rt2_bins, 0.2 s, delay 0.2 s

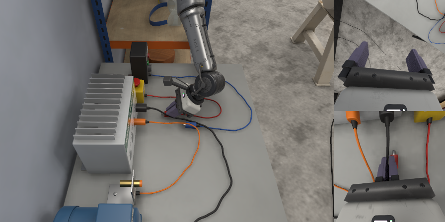R 96 -487 919, 1 -64 -77, -100 -7 5, 5. L 480 -55 1308, 11 -30 -95, -95 -32 -1, 94. Camera 622 -512 1569, -63 1 -78, 0 100 1

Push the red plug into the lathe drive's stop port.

0 126 128 129 128 128 128 205 128 128 128 128 128 128 0
